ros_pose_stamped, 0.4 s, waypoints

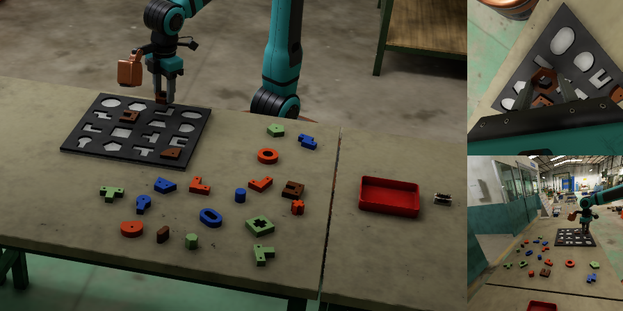R 491 -321 74, 0 1 -100, 70 71 1, 47. Camera 2238 -70 1040, -84 -2 -55, -7 100 6
pose: {position: {x: 0.4910, y: -0.3207, z: 0.0739}, orientation: {x: 0.379, y: 0.925, z: 0.004, w: 0.000}}
gripper: {position: 0.0473}

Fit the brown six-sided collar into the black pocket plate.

pose: {position: {x: 0.4673, y: -0.3977, z: 0.0488}, orientation: {x: 0.319, y: 0.948, z: 0.001, w: 0.001}}
gripper: {position: 0.0376}
